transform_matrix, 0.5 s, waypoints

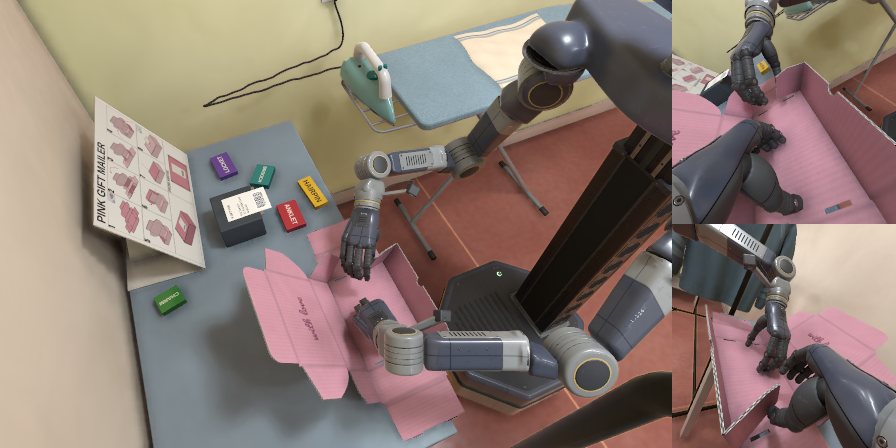R 537 -98 60, 16 42 -89, 60 68 42, 48, tips 14 15 124, 21 78 125, 4 79 125, -12 79 122, -27 81 109. L 559 34 17, -13 -3 -99, -9 100 -2, 78, tips 11 -1 124, 21 -94 126, 3 -93 124, -12 -95 122, -27 -94 107. Base. Camera 773 357 954, -20 -55 -81, -92 38 -3
right matrix: -0.788 0.595 0.156 0.537 0.598 0.683 0.419 -0.098 0.143 0.424 -0.894 0.060; gripper: 0.048; thumb: 0.014 0.015 0.124; index: 0.021 0.078 0.125; middle: 0.004 0.079 0.125; ring: -0.012 0.079 0.122; little: -0.027 0.081 0.109
left matrix: -0.988 -0.085 -0.129 0.559 -0.082 0.996 -0.027 0.034 0.131 -0.016 -0.991 0.017; gripper: 0.078; thumb: 0.011 -0.001 0.124; index: 0.021 -0.094 0.126; middle: 0.003 -0.093 0.124; ring: -0.012 -0.095 0.122; little: -0.027 -0.094 0.107
base: 0.000 0.000 0.000

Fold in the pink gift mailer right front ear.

right matrix: -0.829 0.551 0.098 0.529 0.533 0.723 0.439 -0.133 0.171 0.416 -0.893 0.074; gripper: 0.046; thumb: 0.015 0.018 0.124; index: 0.021 0.079 0.125
left matrix: -0.985 -0.083 -0.153 0.554 -0.081 0.997 -0.017 0.036 0.154 -0.004 -0.988 0.005; gripper: 0.079; thumb: 0.015 0.000 0.124; middle: 0.004 -0.094 0.125; little: -0.027 -0.095 0.107
